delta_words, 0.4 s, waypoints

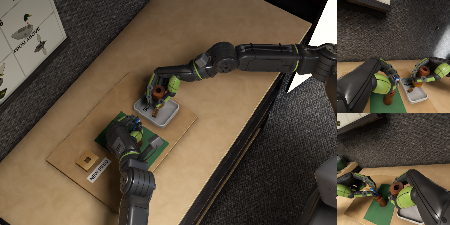R -12 1120 681, -46 61 -65, -81 1 58, 0, tips 15 38 123, 24 52 124, 6 52 124, -10 45 57, -22 42 51. L -57 1119 615, 34 62 71, 82 18 -55, 1, tips 15 -40 124, 24 -56 125, 6 -56 125, -11 -42 56, -22 -42 51. Base. Camera 2006, 2 86 50, 100 -3 0

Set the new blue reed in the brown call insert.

R right 0 open 1t498509497i500498499m500497499r500499500l500500501 L left 7 down 4 near 2 tipaway 3 tipright 10 close 1t501485494i499508497m500506497r500500500l500500500 B500500500
